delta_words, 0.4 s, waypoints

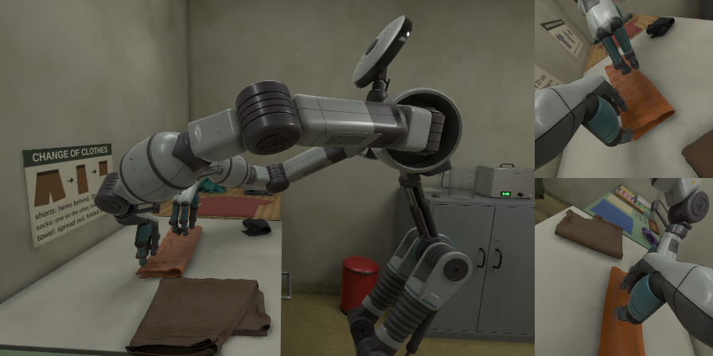R -269 343 991, 1 100 2, -23 2 -97, 40, tips 21 27 153, 30 88 155, 6 88 155. L -359 387 860, -1 100 3, 1 3 -100, 40, tips 22 -28 153, 30 -88 154, 5 -88 154. Base. Camera 1291, 0 16 99, 100 -2 0

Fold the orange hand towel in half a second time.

R right 7 down 28 near 96 tipnear 2 ccw 13 open 1t500500500i500500500m500500500 L right 1 down 9 near 1 tipnear 2 open 1t500501500i500500500m500500500 B500500500
